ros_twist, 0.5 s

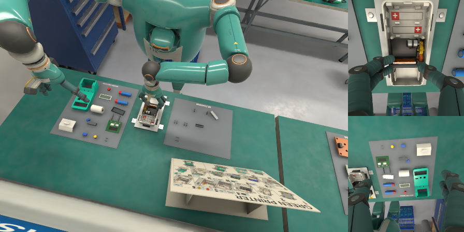R 553 -257 234, 0 0 -100, -1 -100 0, 126, tips 0 -75 146, 12 74 147, -12 74 147. L 404 15 49, 0 -2 -100, -5 -100 2, 45, tips 0 31 145, 12 -29 145, -12 -33 146. Base. Camera 815 156 761, -46 -3 -89, -21 98 8

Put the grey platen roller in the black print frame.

right_twist: {linear: {x: 0.000, y: 0.000, z: 0.000}, angular: {x: 0.00, y: 0.00, z: 0.00}}
right_gripper: {position: 0.126}
right_thumb: {thumb_x: 0.000, thumb_y: 0.000, thumb_z: 0.000}
right_index: {index_x: 0.000, index_y: 0.000, index_z: 0.000}
right_middle: {middle_x: 0.000, middle_y: 0.000, middle_z: 0.000}
left_twist: {linear: {x: -0.001, y: -0.001, z: 0.008}, angular: {x: 0.01, y: 0.00, z: 0.00}}
left_gripper: {position: 0.048}
left_thumb: {thumb_x: 0.000, thumb_y: 0.010, thumb_z: 0.003}
left_index: {index_x: 0.000, index_y: -0.004, index_z: 0.002}
left_middle: {middle_x: 0.000, middle_y: -0.006, middle_z: 0.003}
cmd_vel: {linear: {x: 0.000, y: 0.000}, angular: {z: 0.000}}
